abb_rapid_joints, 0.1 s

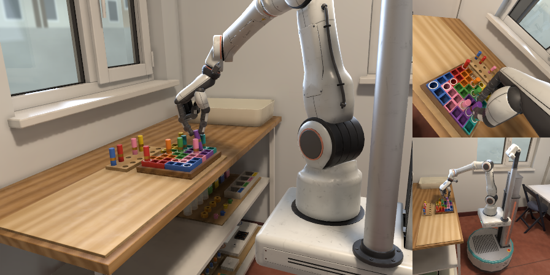R joints 34 6 109 17 58 -85, 539 -205 118, -10 -2 -99, 95 30 -11, 4, tips 22 47 176, 22 83 178, 9 62 96, -14 59 86, -30 57 78. Torso joints 355. Base. Camera -63 840 426, 46 -85 -27, -89 -46 -5
MoveAbsJ [34.1,6.2,109.2,17.2,57.7,-84.8], vmax, fine, tool0;
g_MoveTo 4.0;
Set_thumb [21.9,47.2,176.5];
Set_index [22.5,82.6,178.3];
Set_middle [9.3,62.3,96.5];
Set_ring [-14.0,58.6,85.8];
Set_little [-30.3,56.7,77.7];
Set_torso [355.4];
Set_base [0.0,0.0,0.0];

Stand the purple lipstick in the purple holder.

MoveAbsJ [34.5,5.9,110.6,20.0,56.0,-86.8], vmax, fine, tool0;
g_MoveTo 0.0;
Set_thumb [21.9,53.6,175.0];
Set_index [23.4,74.7,175.8];
Set_middle [9.4,61.8,93.3];
Set_ring [-14.1,59.4,82.7];
Set_little [-29.8,57.8,74.7];
Set_base [-0.1,0.0,0.0];
